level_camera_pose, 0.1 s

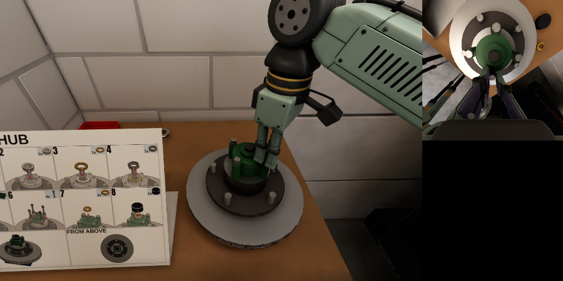R 116 279 286, 0 100 0, 63 -1 77, 12. Base. Camera 489, 0 65 76, 100 0 0
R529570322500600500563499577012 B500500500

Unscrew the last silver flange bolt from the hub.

R529570321500600500523500597007
